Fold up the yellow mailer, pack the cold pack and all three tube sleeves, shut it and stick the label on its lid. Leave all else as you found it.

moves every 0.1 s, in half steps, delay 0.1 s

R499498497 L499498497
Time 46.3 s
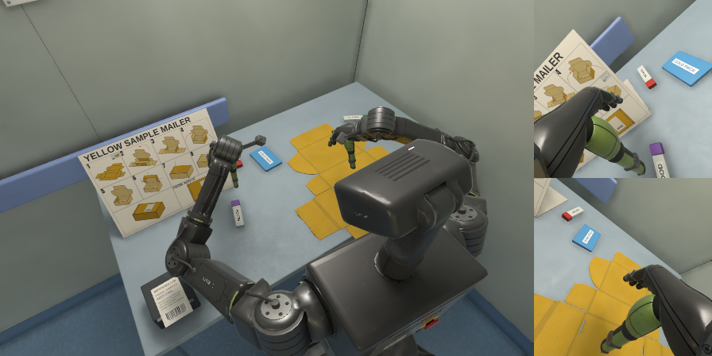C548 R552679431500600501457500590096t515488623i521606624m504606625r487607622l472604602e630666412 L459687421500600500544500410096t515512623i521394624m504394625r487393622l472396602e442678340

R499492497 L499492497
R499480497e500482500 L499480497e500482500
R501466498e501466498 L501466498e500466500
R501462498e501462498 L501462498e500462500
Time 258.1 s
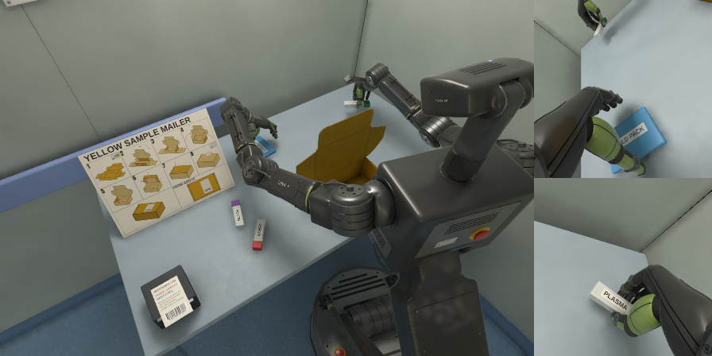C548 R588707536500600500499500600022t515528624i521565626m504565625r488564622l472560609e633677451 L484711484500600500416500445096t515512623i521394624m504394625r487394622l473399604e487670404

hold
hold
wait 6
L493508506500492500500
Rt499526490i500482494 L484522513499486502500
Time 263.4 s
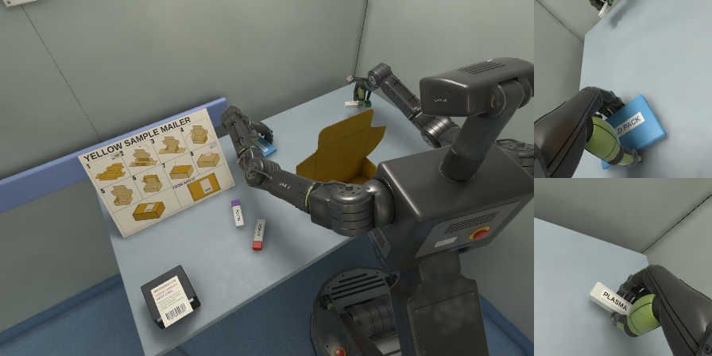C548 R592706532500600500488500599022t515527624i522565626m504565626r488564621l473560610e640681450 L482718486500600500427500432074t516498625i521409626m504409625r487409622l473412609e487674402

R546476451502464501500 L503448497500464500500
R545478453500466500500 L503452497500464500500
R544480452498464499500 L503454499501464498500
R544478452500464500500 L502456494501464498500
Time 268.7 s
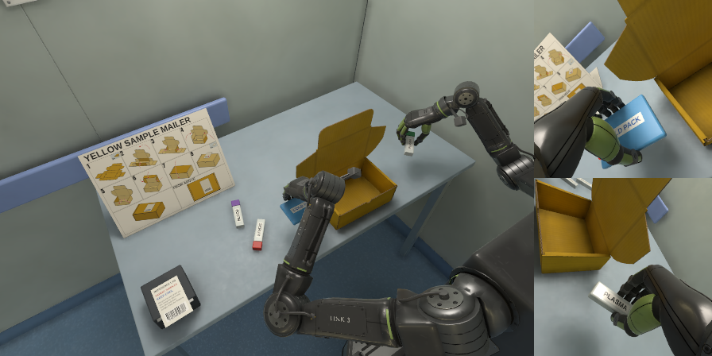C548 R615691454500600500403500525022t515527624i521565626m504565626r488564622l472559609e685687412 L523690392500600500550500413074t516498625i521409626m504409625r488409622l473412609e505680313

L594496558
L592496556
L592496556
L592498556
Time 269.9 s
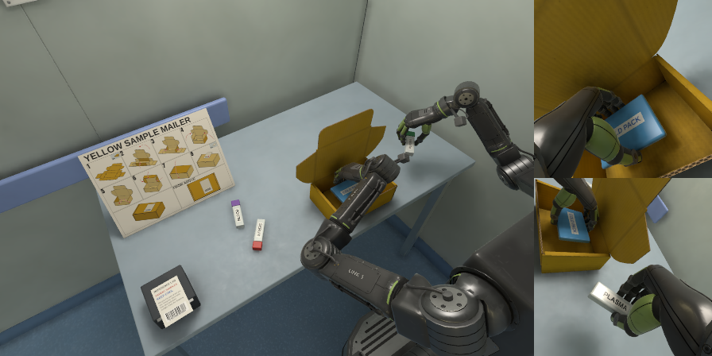C548 R616691454500600500403500525022t515527624i521565626m504565626r488564622l471560609e685687412 L561713419500600499549500413074t516498625i521409626m504409625r488409622l473412609e527687340

L500532497e501514488
L500512497
L500510497t500479499i500512500m500507499r500504500
L500506497t500493500i500504500m500502500r500501500
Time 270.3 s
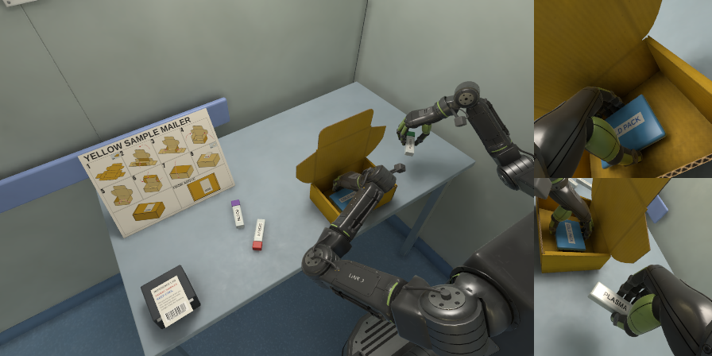C548 R616691454500600500403500525022t515527624i521565626m504565626r488564622l471560609e685687412 L562719419500600500549500413075t516499625i521409626m504409625r488409622l473412609e527689338

Lt500501500i500499500m500499500r500499500l500499500
Lt500502500i500496500m500496500r500496500l500498500
Lt500503501i500495500m500495500r500495500l500496499
hold
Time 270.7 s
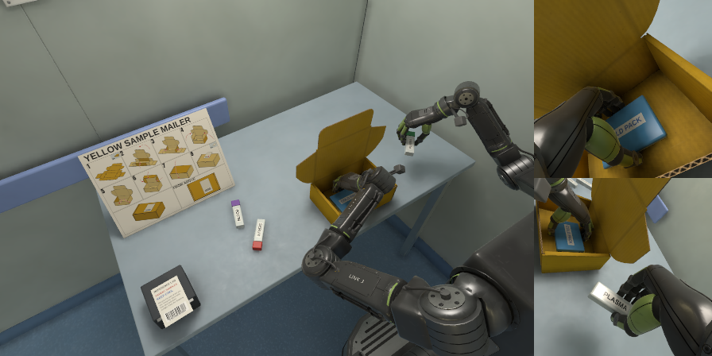C548 R616691454500600500403500525022t515527624i521565626m504565626r488564622l471560609e685687412 L562719418500600500549500413082t516502625i521405625m504405625r487405622l473410609e527690338

Lt500501500i500497500m500496500r500496500l500492497
Lt500500499i500498500l500493497
Rt500527490l501500500 Lt499501499
Ll499498499
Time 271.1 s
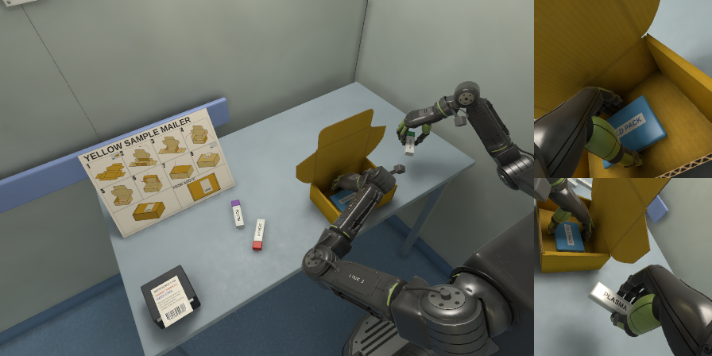C548 R616691454500600500403500525022t515527624i521564626m504565626r488564622l472560609e685687412 L562719418500600500549500413087t515503625i522402625m504401625r487401622l473402605e527690338

hold
Lt500501500
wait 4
L497498498
hold
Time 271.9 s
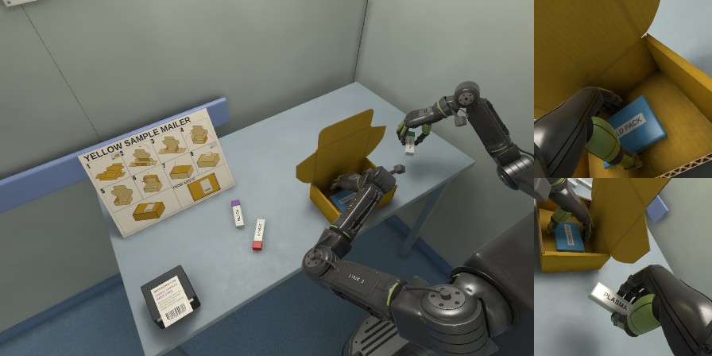C548 R616691454500600500403500525022t515527624i521564626m504565626r488564622l472560609e685687412 L561719418500600500549500413088t515505624i522402625m504401625r487401622l472401605e527690338

hold
hold
R511498461500486500500 L498472499
R516498430500472500500 L498446499
R486496426501466498500t502527490l500498500 L501434498
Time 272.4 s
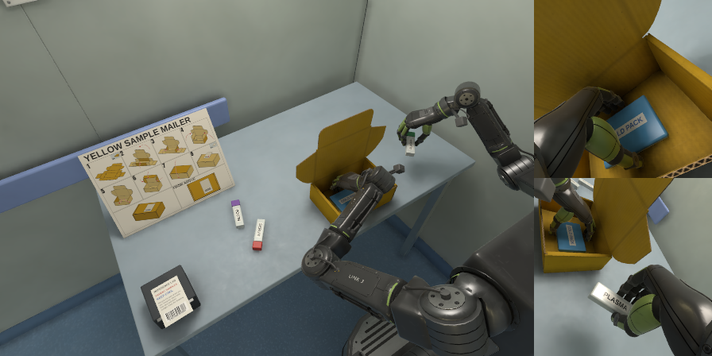C548 R617691450500600500402500519022t515527624i521564626m504565626r488564622l472560609e688689410 L561716419500600500549500413088t515505624i522402625m504401625r487401622l472401605e527688340

R446496439500464500500 L501432496t500494500i499506500m500506500r500506500l500501501
R417498448500464500500 L497420493t500488500i499512500m500512500r500512500l500506503
R406498452500464500500l499500500 L491410489500498500500t500488500i500512500m500512500r500512500l501508503e489456522
R406496452500466500500 L471424475500490500500t500498500i500501500m500501500r500506500l500508503
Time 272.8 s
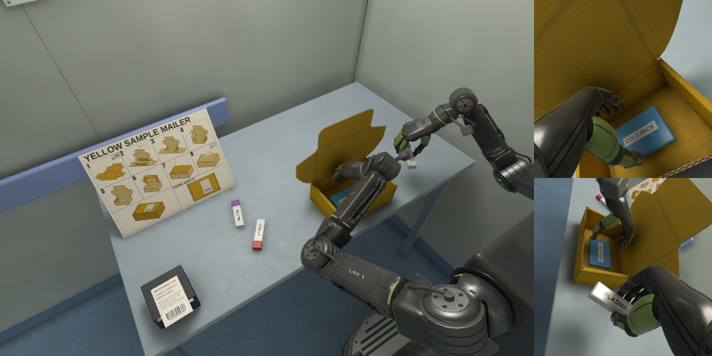C548 R605691437500600500400500493022t515527624i521565626m504565626r488564622l472559609e676689413 L561700418500600500549500413070t515496625i521411625m504410625r487410622l472405607e525680344

R406496452500466500500 L448450460500480500500t500489500i500505500m500503500r500504500l500507501
R406496452502466501500 L427478448500474500500t500498500i500502500m500501500e454484462
R406498452502466501500 L412494441500470500500t500488500i500508500m500505500e435466446
R413504457502468501500 L406500440500468500500t500501500i500501500e427456433
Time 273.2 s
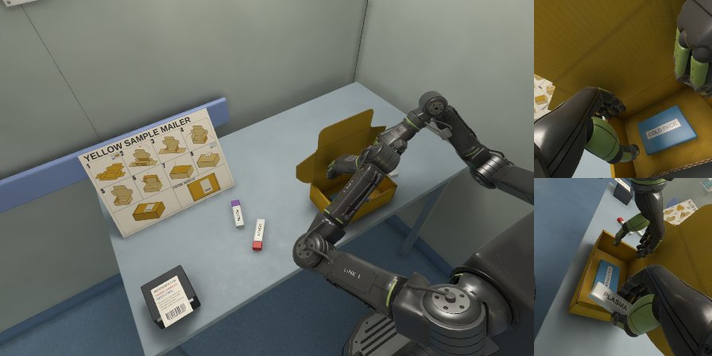C548 R584691428500600500406500467022t515527624i521565626m504565626r488564622l471560609e658686414 L549691409500600500562500422059t515489625i521416626m504414625r487416622l473414609e515675337

R422516464499470502500 L406500440500466500500t500491499i500505500m500503500e429448427
R447544482499480502500 L408500439499468502500t500505500i500498500m500501500e436442425
R472574495 L408500439497468500500e449450427
R492594501l501500500 L410500440498468499500t500506500e464474427
